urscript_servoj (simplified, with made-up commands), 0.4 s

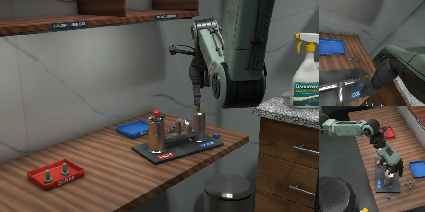R joints 54 8 102 -7 -74 11, 401 -451 170, 0 0 -100, 42 -91 0, 77, tips 19 -11 148, 19 118 150, 8 52 90, -13 49 80. Torso joints 797. Camera -122 720 517, 48 -83 -29, -87 -49 -1
servoj([0.9438, 0.1466, 1.7813, -0.1204, -1.2935, 0.1876])
rq_move(85)
set_thumb([0.019, -0.011, 0.148])
set_index([0.019, 0.118, 0.150])
set_middle([0.008, 0.052, 0.090])
set_ring([-0.013, 0.049, 0.080])
set_torso([0.797])

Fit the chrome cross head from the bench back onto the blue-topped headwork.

servoj([0.8672, 0.2692, 1.5166, -0.2166, -1.1793, 0.3592])
rq_move(138)
set_thumb([0.019, 0.006, 0.149])
set_index([0.020, 0.099, 0.150])
set_ring([-0.013, 0.049, 0.079])
